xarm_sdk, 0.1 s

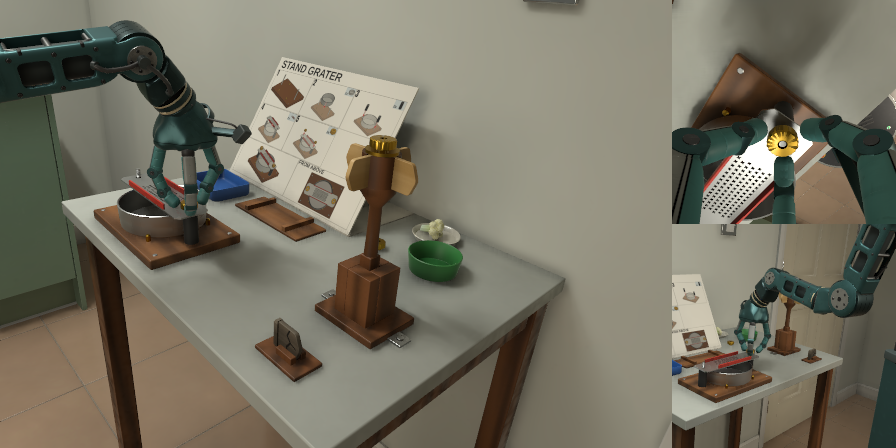R 483 143 93, 0 0 -100, -85 -53 0, 32, tips 0 -25 152, 21 12 152, -20 12 152. Base. Camera 455 -629 411, 31 85 -42, 95 -31 7
arm.set_servo_cartesian([482.6, 142.6, 92.5, 179.9, 0.1, -57.7])
arm.set_gripper_position(185)
arm.move_thumb(0.0, -24.9, 151.6)
arm.move_index(21.4, 12.4, 152.0)
arm.move_middle(-20.4, 11.8, 151.9)
base.move(0.0, 0.0, 0.0)

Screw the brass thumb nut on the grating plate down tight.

arm.set_servo_cartesian([482.5, 142.9, 92.4, 179.9, 0.1, -54.2])
arm.set_gripper_position(197)
arm.move_thumb(0.0, -25.6, 152.5)
arm.move_index(21.2, 12.3, 151.8)
arm.move_middle(-22.1, 13.0, 152.6)
base.move(0.2, 0.0, 0.0)
